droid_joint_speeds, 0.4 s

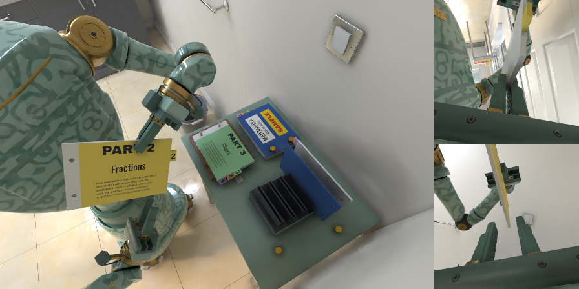R joints 69 29 -123 90 -97 -96 1, 370 -7 201, 6 78 62, 84 -38 40, 30. L joints 45 37 -20 128 141 -97 -26, 337 77 352, -20 -89 -40, 85 -37 39, 5. Torso joints 343. Base. Camera 637 -45 750, -32 42 -85, 87 49 -8

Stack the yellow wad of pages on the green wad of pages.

[-0.01, 0.00, 0.01, -0.01, 0.00, -0.02, 0.02, 0.72, 0.02, -0.01, -0.02, -0.01, 0.02, -0.01, -0.01, 1.00, 0.000, 0.000, 0.000, 0.000]
